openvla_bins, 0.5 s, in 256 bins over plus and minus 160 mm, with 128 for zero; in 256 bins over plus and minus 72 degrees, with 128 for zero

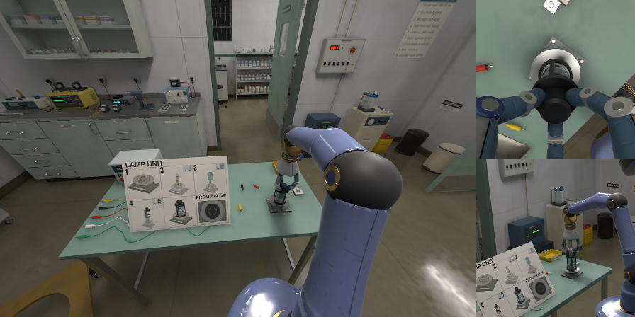R 198 121 701, 0 81 59, 17 58 -80, 25, tips 0 -21 146, 18 11 146, -18 10 146. Camera 1467, 0 -81 -59

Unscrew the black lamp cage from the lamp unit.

129 128 127 128 58 77 18 128 132 125 122 125 122 133 125 123
